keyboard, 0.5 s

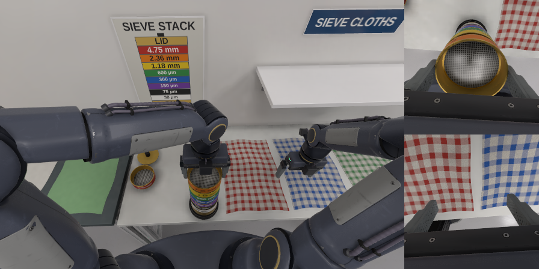R 346 618 322, 0 100 0, 100 0 3, 110. L 7 487 256, 0 100 0, 100 0 3, 102. Base. Head -6 50. Camera 751, 0 77 64, 100 0 0

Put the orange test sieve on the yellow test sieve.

L> f12 x10
